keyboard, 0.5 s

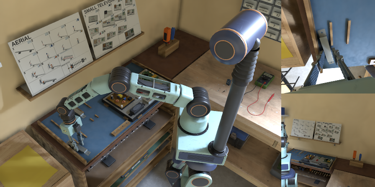R -324 1259 949, 11 99 -8, 51 1 86, 32. Base. Camera 1299, 1 68 74, 100 -1 0

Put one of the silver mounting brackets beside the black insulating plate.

> a1 x32
